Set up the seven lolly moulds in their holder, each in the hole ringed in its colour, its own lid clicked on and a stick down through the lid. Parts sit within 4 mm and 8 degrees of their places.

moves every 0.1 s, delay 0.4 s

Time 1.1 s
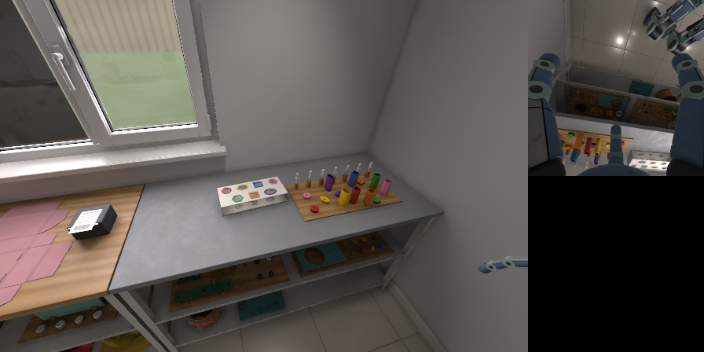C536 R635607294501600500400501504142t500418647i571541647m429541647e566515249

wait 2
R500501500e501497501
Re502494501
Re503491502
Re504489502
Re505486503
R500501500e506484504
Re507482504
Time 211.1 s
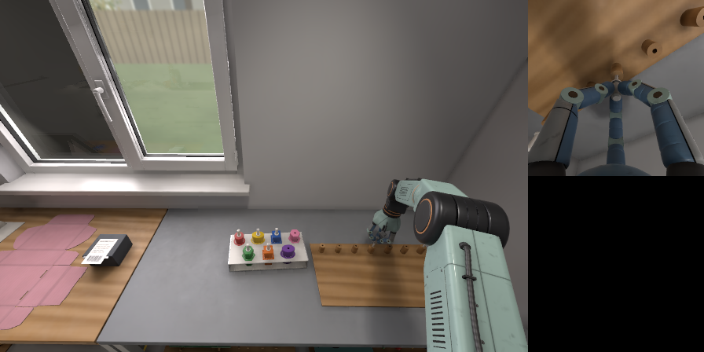C536 R618672383500600500462500592007t500489646i510506646m489506646e587570312

R473473497
R460476495
R451480494
R449484494
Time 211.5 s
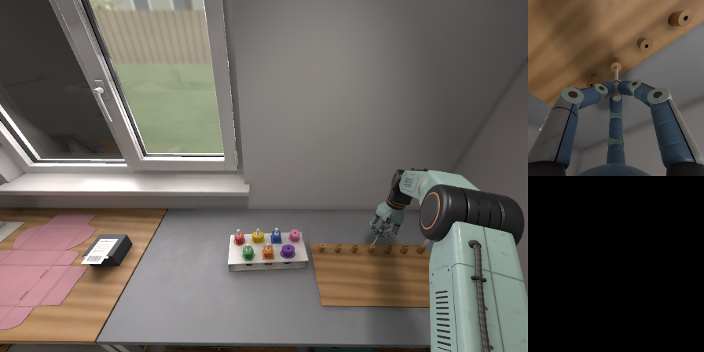C536 R617660382500600500462500592007t500489646i510506646m489506646e585563310

R448488494
R448491494
R447492493
R446493493
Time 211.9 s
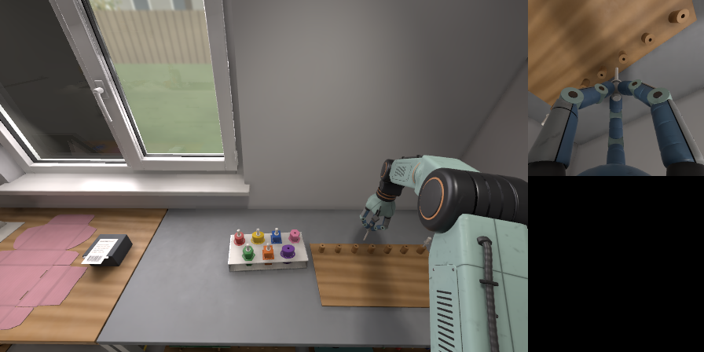C536 R602650381500600500462500592007t500489646i510506646m489506646e576551306

R447495493
R447496494
R446497494
R446499493
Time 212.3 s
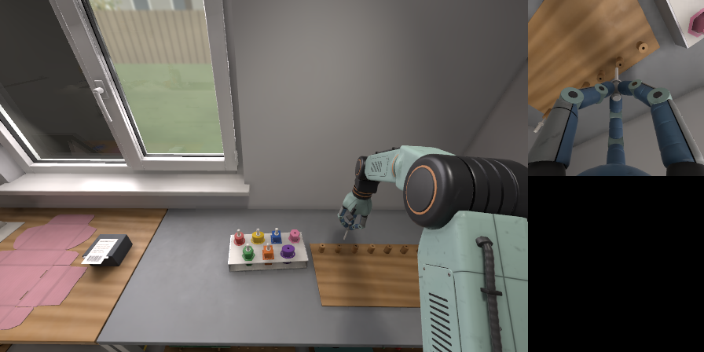C536 R579645378500600500462500592007t500489646i510506646m489506646e565543302

R447501493
R448502493
R452504494
R461506496
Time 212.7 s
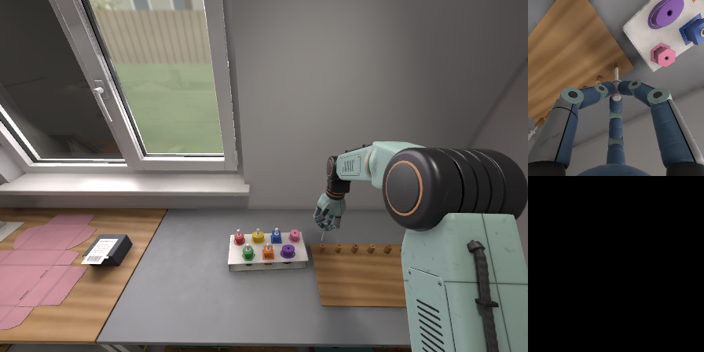C536 R558644375500600500462500592007t500489646i510506646m489506646e554539299

R474507497
R486507498
R494505499
hold
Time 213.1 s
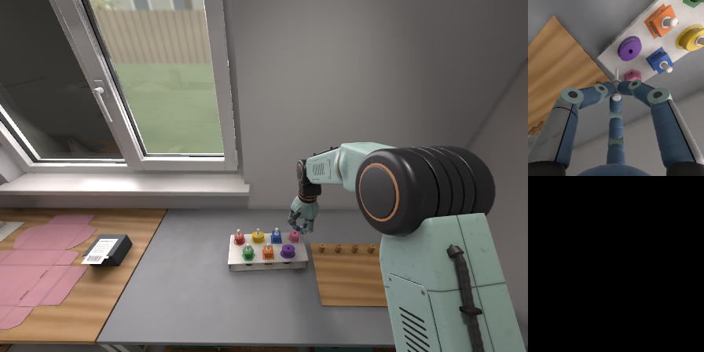C536 R533645372500600500462500592007t500489646i510506646m489506646e545538298

hold
hold
R501501501
R501503502499500500500
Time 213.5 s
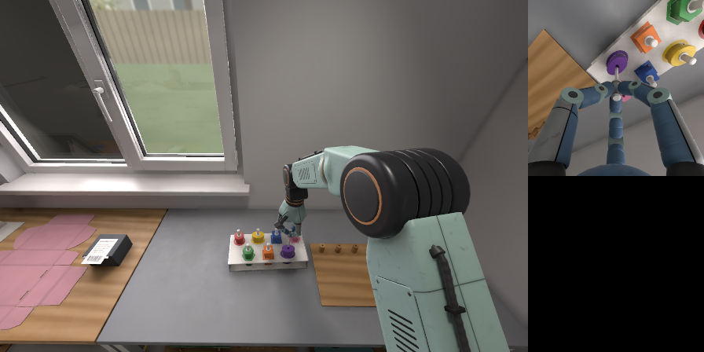C536 R525647371499600500462500592007t500489646i510506646m489506646e541540299

R500505502
R500506501
R500508500
R500511499
R500515499
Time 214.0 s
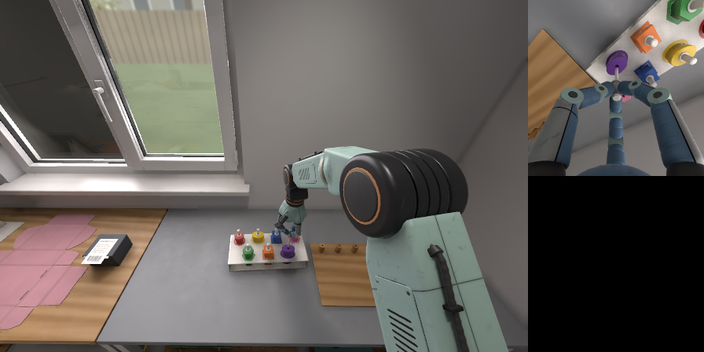C536 R525648371499600499462500592007t500489646i510506646m489506646e541540299

R500518500
R500521500
R500523500
R500521500
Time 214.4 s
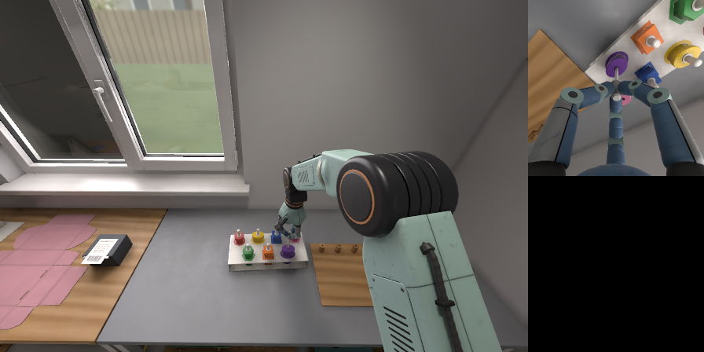C536 R525651371499600499462501592007t500489646i510506646m489506646e541542301

R500519500
R500514500
R500510500
hold
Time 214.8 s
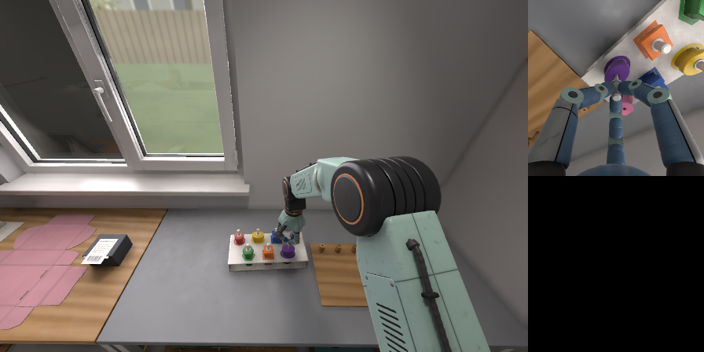C536 R525660371499600499462501592007t500489646i510506646m489506646e540546304

R500501500
hold
hold
Rt500504499i495498498m505497498
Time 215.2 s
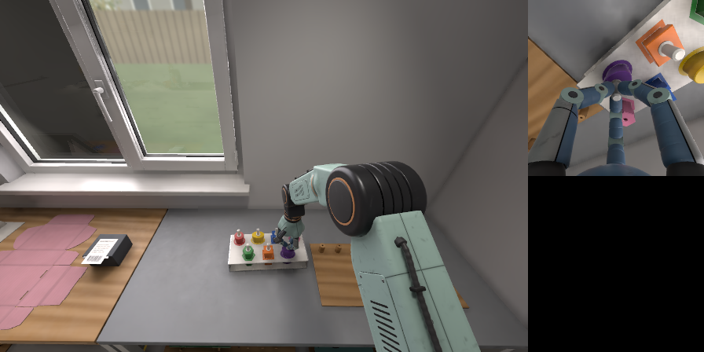C536 R525667371499600499462501592007t500489646i510506646m489506646e540549307

R500500500t500501500i499500500m501500500
R500498500t500498500i502501500m498501500
R500496500t500496500i504502500m497502500
R500492500t500489499i509505499m491505499
R502487500t500486500i511506500m489506500
R507483501t500490500m492505500
R515480501
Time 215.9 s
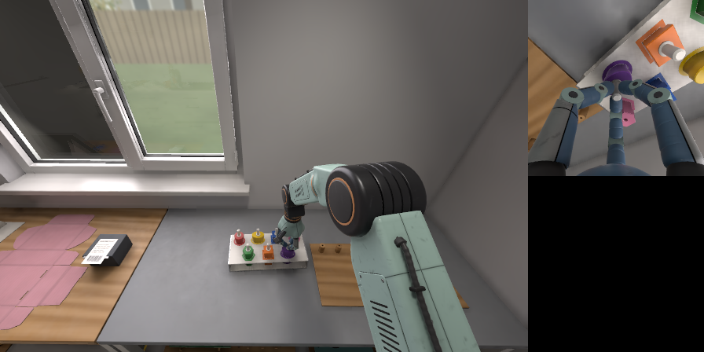C536 R525667371499600499462500592010t500488647i511507647m488507647e540549306

R530481502500500499500
R543484503501500499500
R551488503502500498500
R555492503502500498500
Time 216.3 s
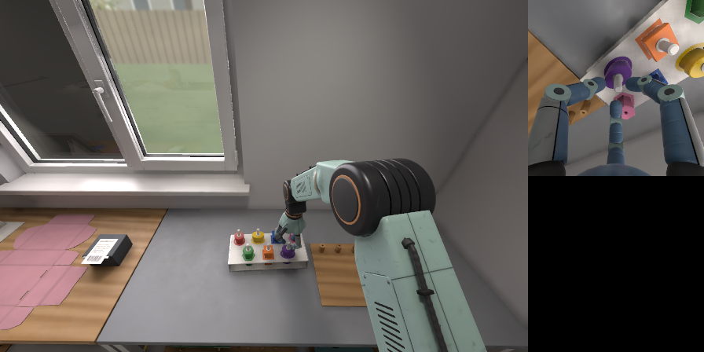C536 R526662372499600499462500592034t500475646i521512646m478512646e541546304

R556495504502500498500
R556497504503500497500
R555498504503500497500
R555499503503500498500
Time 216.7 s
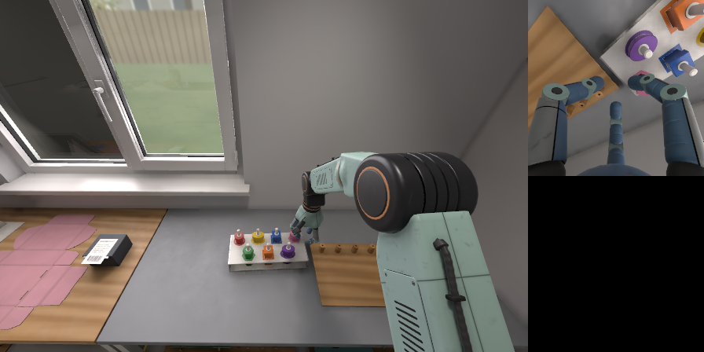C536 R543654373501600501462499592037t500474646i523513647m477513646e549542302

R555500503503500498500
R556501503503500497500
R555502504502500497500
R555502504502500497500
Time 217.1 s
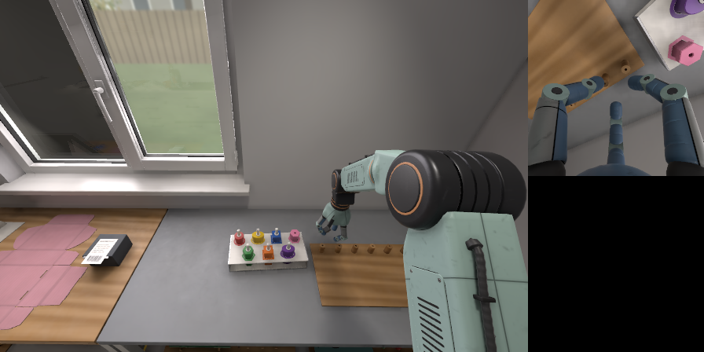C536 R568653375504600505462497592037t500474646i523513647m477513646e559541301

R555502504503501497500
R556504503503501497500
R556504503503500497500
R556505503503500497500
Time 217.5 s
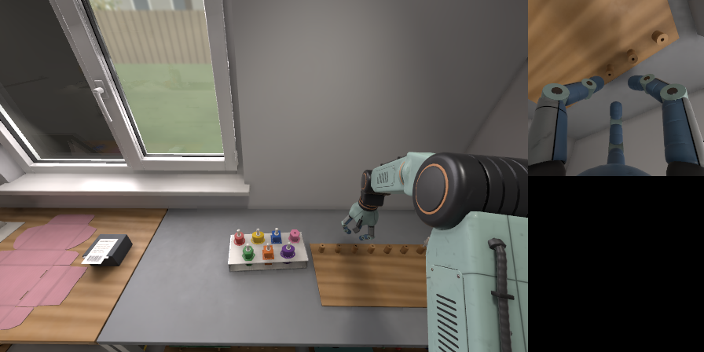C536 R592653376506599508461495592037t500474646i523513647m477513646e570543301

R555505504503500497500
R554505504503500498500
R555506503504500498500
R556507503504500497500
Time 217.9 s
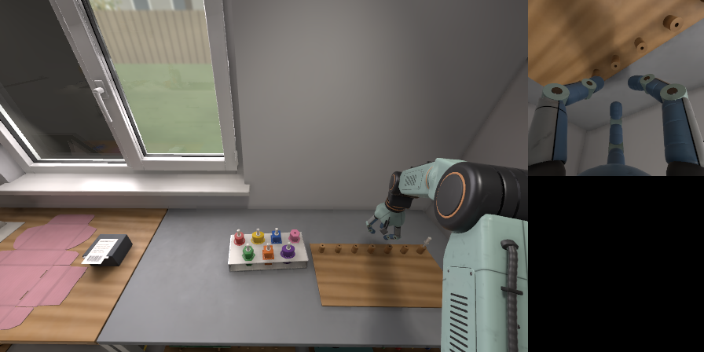C536 R616654378510599512462493592037t500474646i523513647m477513646e580548302

R555508504503500497500
R554509504502500498500
R549510504502500498500
R541510503
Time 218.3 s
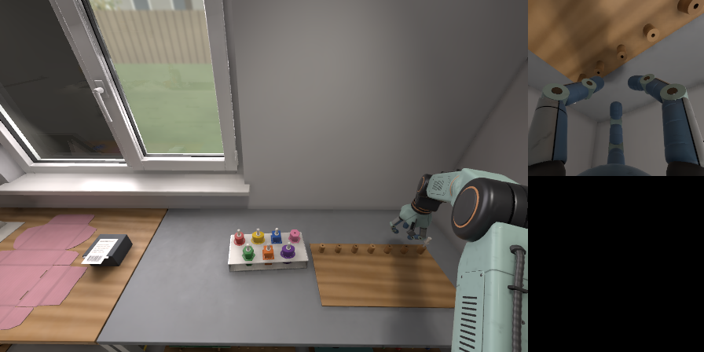C536 R638656379512598516461490592037t500474646i523513647m477513646e592557303

R528510502
R516508501
R506505501
hold
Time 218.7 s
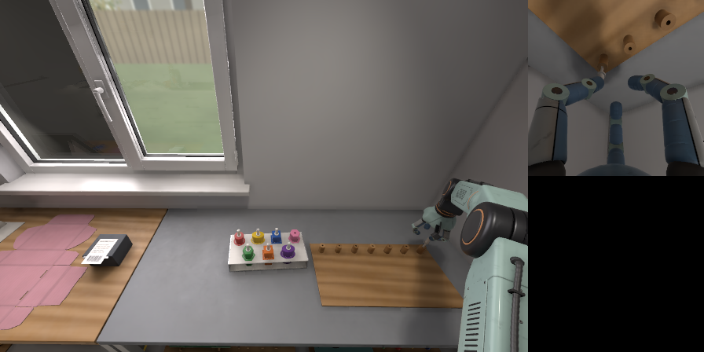C536 R664660381515597519461488591037t500474646i523513647m477513646e604572304

hold
R500500500
R500501500t500504500i496498500m503498500
R500505500
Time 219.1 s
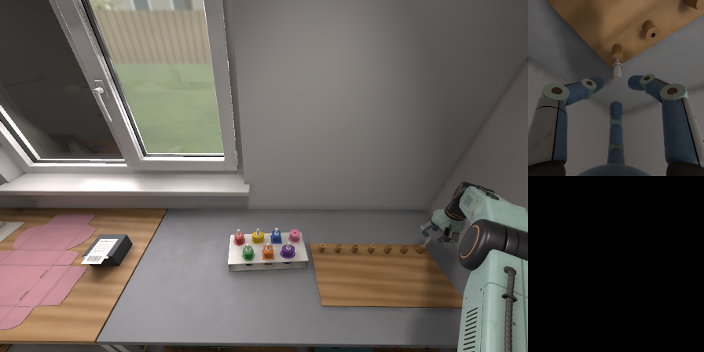C536 R672663381516597520461488591037t500474646i523513647m477513646e609581304

R500511500t500504500i496498500m503498500
R500516500t500504500i496498500m504498500
R500518501t500504500i496498500
R500515501t500504500i496498500m504498500
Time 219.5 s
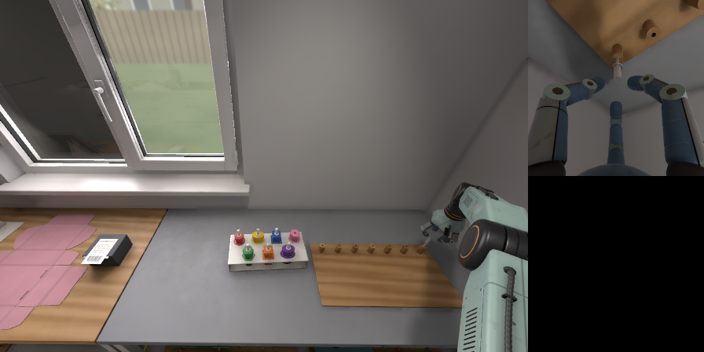C536 R672664381516597520461488591033t500476646i521512647m478513646e609581304

R500510500t500504500i496497500m504498500
R500504500t500504500i496497500m504498500
Rt500504500i495497500m504498500
Rt500504500i495498500m504498500
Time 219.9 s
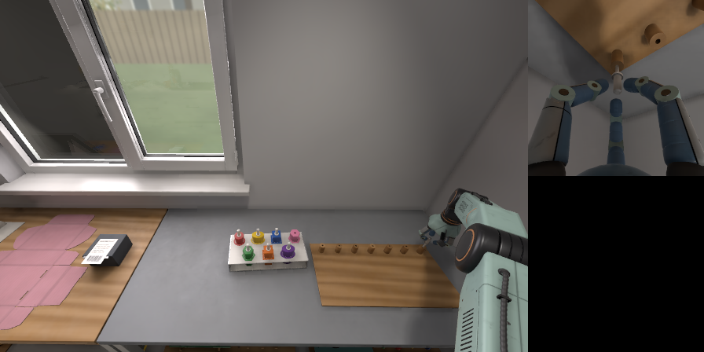C536 R672671382516597520461488591023t500481646i517510647m482510646e610585305

Rt500504500i495498500m504497500
Rt500504500i495497500m504497500
Rt500501499i497498498m502498498
R500501500t500504497i493496495m507496496
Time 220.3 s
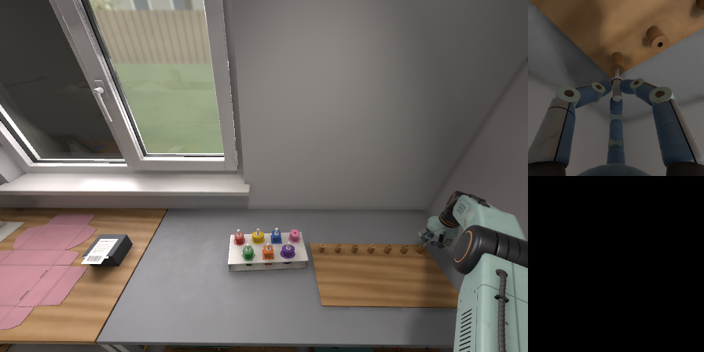C536 R672673382516597520461488591013t500486646i512506647m487508646e610587305

Rt500508495i489494492m511494493
R500499500
R500494500t500507497i490495495
R500488500
R500477500
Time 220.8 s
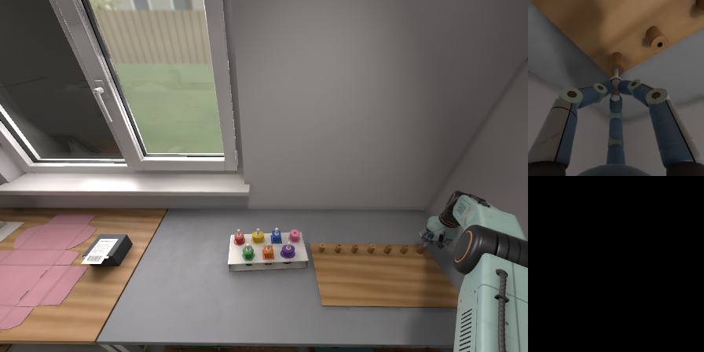C536 R672673382516597520461488591009t500488646i510505647m488507647e610587305

R499468500i490495494
R494465500
R487467501
R474469502
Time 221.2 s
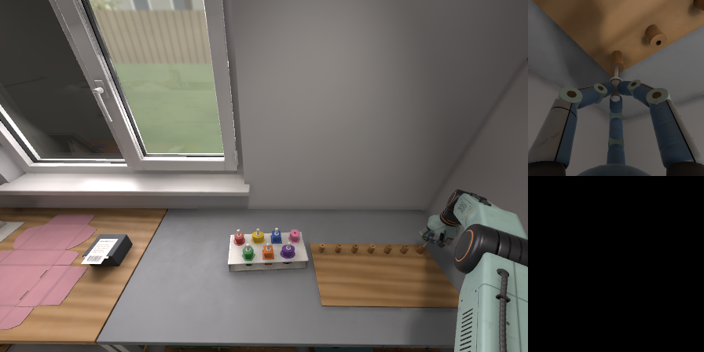C536 R672670382516597520461488591008t500489646i509505646m489507646e610585305

R461473503
R453477503
R449482503499500501500
R448487503
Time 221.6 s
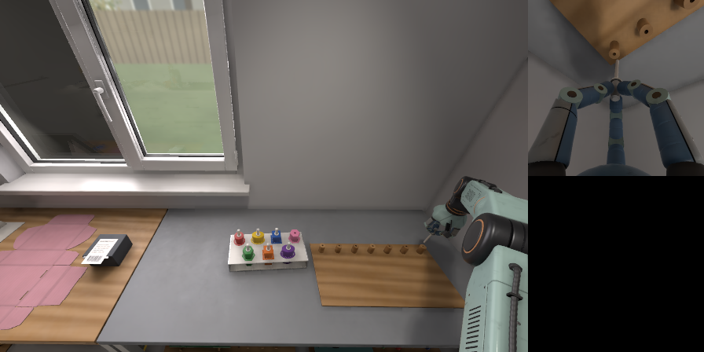C536 R669656382516597520461488591008t500488646i509505646m489507646e607575303

R448490503
R448491503498500501500
R448493503
R447495504
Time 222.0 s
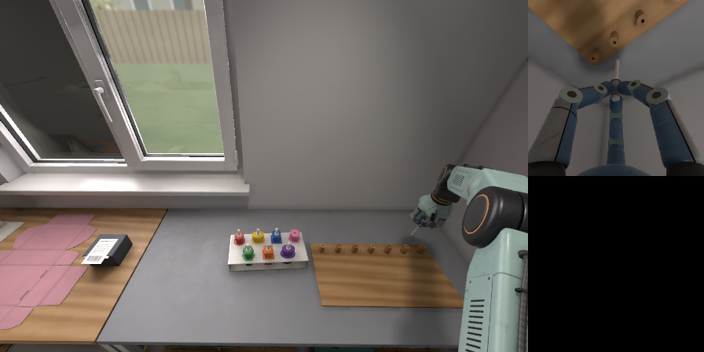C536 R650646383516597520461487591008t500488646i509505646m489507646e595558302

R446495504499500502500
R447496503
R448498503
R447499503499499501500
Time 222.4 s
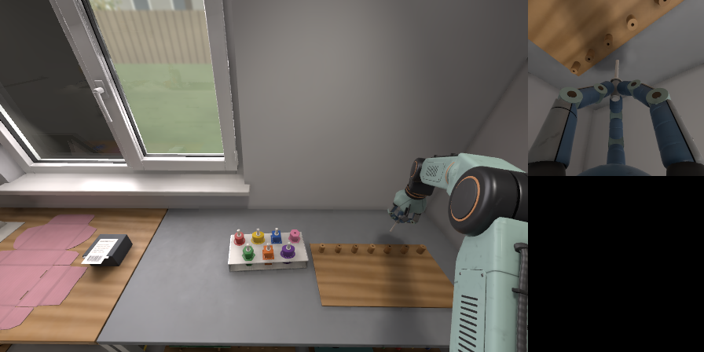C536 R630642384515597519461488591007t500488646i509505646m489507646e583548301

R447499503
R447500504499500501500m509495495
R447501504
R447501504499500501500
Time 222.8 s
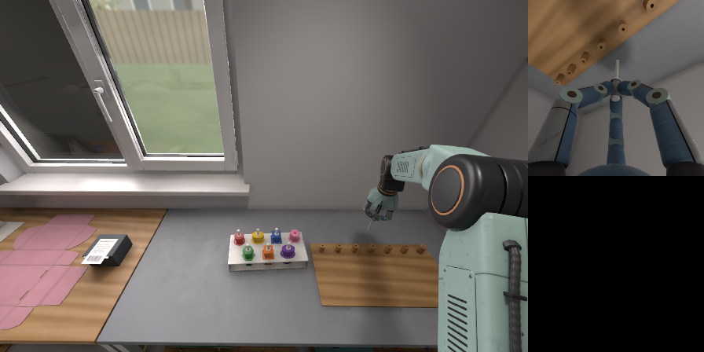C536 R604641386514597518462489592007t500488646i509505646m489507646e572542300

R447502503
R447503503499500501500
R447504503
R448505503499500501500
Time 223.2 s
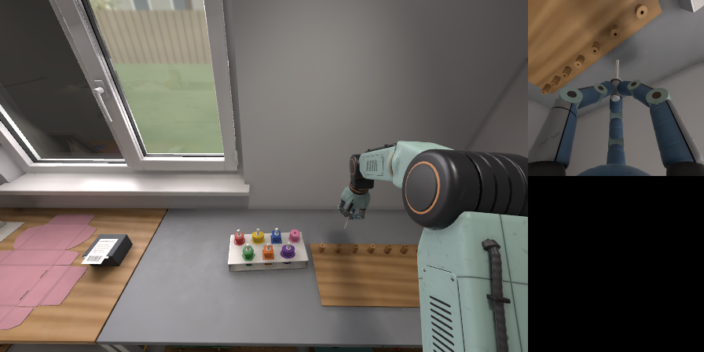C536 R581641387513598517461489592008t500488646i509505646m489507646e562540300

R448507503
R453508503
R461508503
R475509501
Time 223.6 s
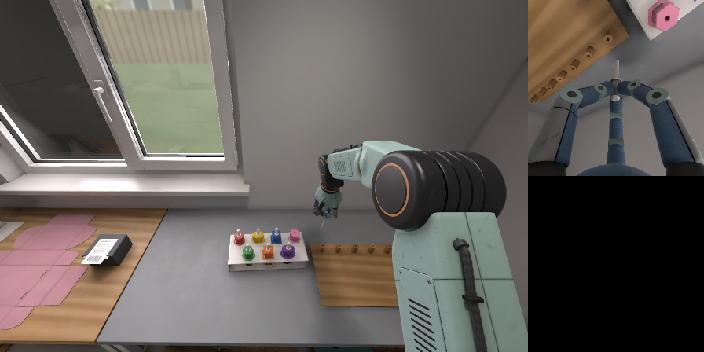C536 R558642388513598516462490592007t500488646i509505646m489507646e552541301

R486507501500499501500
R495504500
hold
R500500500
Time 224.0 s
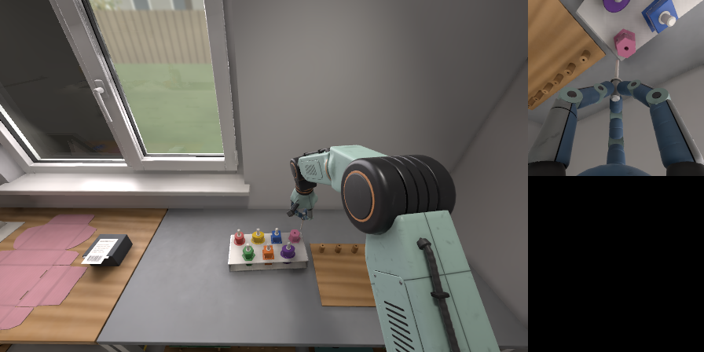C536 R538645390512598515462491592007t500488646i509505646m489507646e543545304

hold
hold
R499501501498500499500
R498503501497500497500
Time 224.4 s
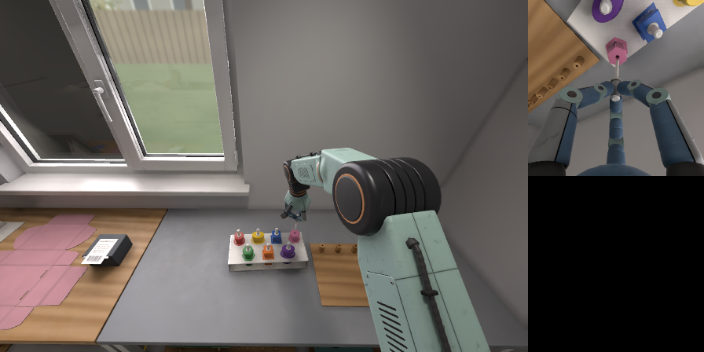C536 R534647390511598515461490592007t500489646i509505646m489507646e541546304

R498505501
R499506500499500499500
R500508500
R500510500
R500514500
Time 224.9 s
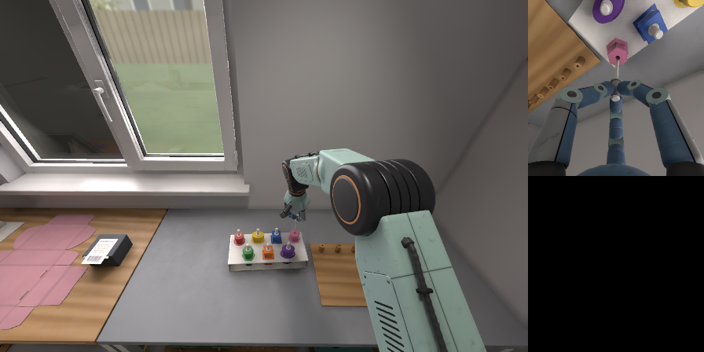C536 R534647390512598513461493592007t500489646i509505646m489507646e540548306

R500518500
R500522500
R500522500
R500522500
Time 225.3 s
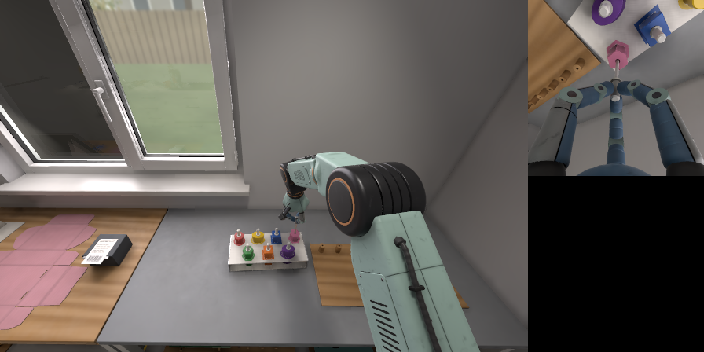C536 R533651390514598512461494592007t500489646i509505646m489507646e540550307

R500520500
R500514500
R500509500
R500504500
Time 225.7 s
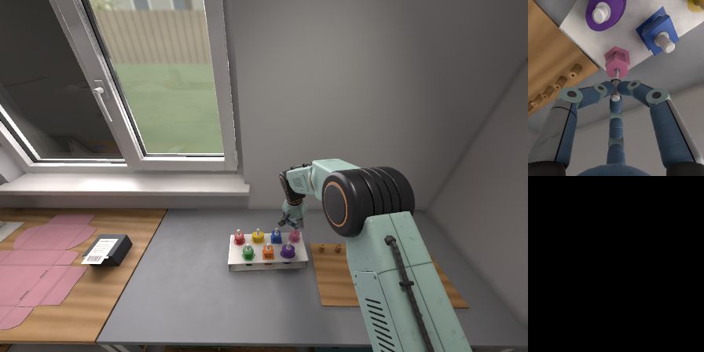C536 R533660390514598512461494592007t500489646i509505646m489507646e539554310

R500502500
Rt500508496i491495495m508494496
hold
Rt500506497i493496496m506496497
